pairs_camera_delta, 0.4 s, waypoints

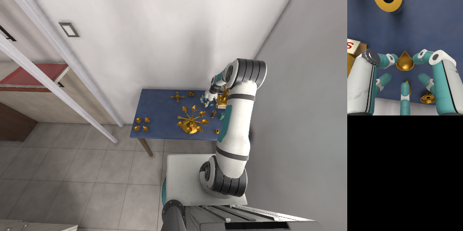R 294 -115 1007, -3 46 89, -75 -60 29, 53, tips 0 -34 147, 33 -11 147, 20 28 147, -20 28 147, -33 -11 146. Base. Camera 846, 0 -55 -84

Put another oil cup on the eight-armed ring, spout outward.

position x=-1 y=+18 z=+35 grip=-1 thumb thumb_x=+0 thumb_y=-1 thumb_z=+0 index index_x=+1 index_y=-1 index_z=+0 middle middle_x=+1 middle_y=+1 middle_z=+0 ring ring_x=+0 ring_y=-1 ring_z=+0 little little_x=+0 little_y=+0 little_z=+0 | base forward=+0 left=+0 turn_left=+0.0
